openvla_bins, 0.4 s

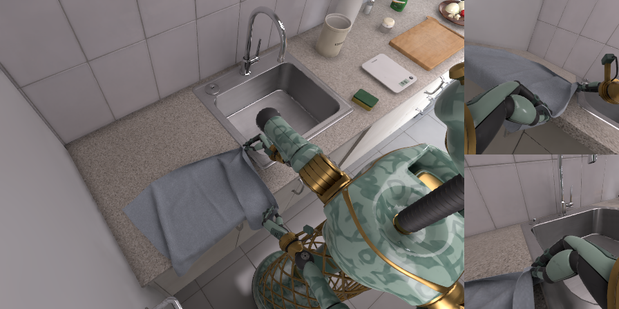R 54 -32 1106, -85 24 48, 6 -85 52, 0, tips 12 32 105, 18 39 105, 3 39 105. L 139 186 988, 13 -58 81, 99 13 -6, 0, tips 10 -36 104, 18 -37 104, 3 -42 106. Camera 1867, 5 -52 -85

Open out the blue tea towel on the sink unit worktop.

128 128 128 128 128 128 0 128 128 128 128 128 128 128 128 128 128 128 128 128 128 128 106 124 178 148 132 87 142 127 96 135
